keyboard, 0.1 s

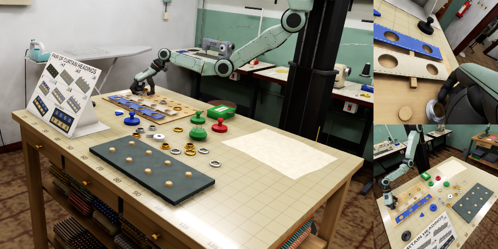R -209 589 1851, 0 100 0, -98 0 -21, 27, tips 22 24 129, 22 88 130, 8 52 90, -13 49 79. Base. Camera 595, 3 37 93, 100 -7 0

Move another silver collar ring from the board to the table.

> x1 thumb 0 2 0 index 0 -1 1
